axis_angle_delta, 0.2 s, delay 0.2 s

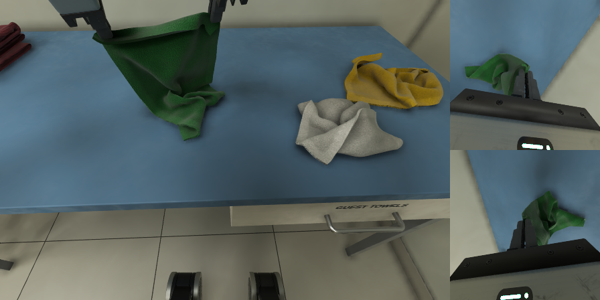R 557 19 1011, 49 19 -85, -80 -30 -52, 4. L 490 206 1010, 50 16 -85, 80 29 52, 4. Base. Head 0 52. Camera 115 0 1153, 62 0 -79, 0 -100 0

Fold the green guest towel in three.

right position: -1.8 3.5 2.4; rotation: 0.30 -0.72 -0.63 12.6; gripper: 0.0
left position: 1.3 4.3 2.4; rotation: 0.04 -0.69 -0.73 14.3; gripper: 0.0
base: 0.0 0.0 0.0
